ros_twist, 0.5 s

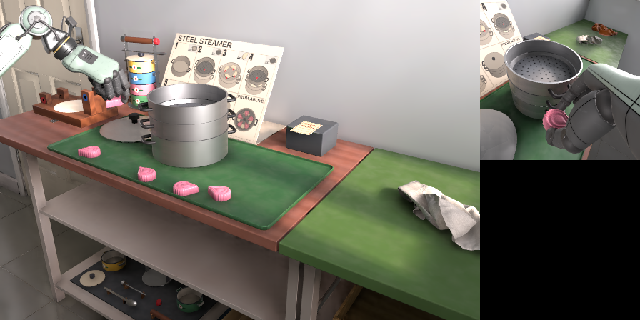R 458 -226 182, 40 2 -92, 6 -100 0, 20, tips 20 28 148, 20 82 150, 8 53 77, -14 50 69. Camera -498 -1016 558, 83 36 -43, 40 -92 1

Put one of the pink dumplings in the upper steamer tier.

twist: {linear: {x: 0.100, y: -0.083, z: 0.059}, angular: {x: -0.01, y: 0.01, z: 0.69}}
gripper: {position: 0.005}
thumb: {thumb_x: 0.000, thumb_y: 0.000, thumb_z: 0.000}
index: {index_x: 0.000, index_y: -0.003, index_z: 0.000}
middle: {middle_x: 0.000, middle_y: 0.000, middle_z: 0.000}
ring: {ring_x: 0.000, ring_y: 0.003, ring_z: -0.002}
